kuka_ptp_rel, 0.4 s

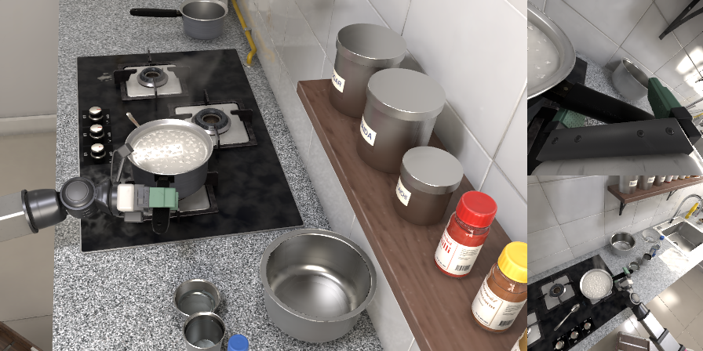R joints 40 98 72 89 115 17 16, 579 -594 130, 57 -82 1, -55 -37 75, 94. Camera -119 -1166 1014, 66 34 -67, 52 -85 8

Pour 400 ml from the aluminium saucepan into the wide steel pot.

GRIP(87.0)
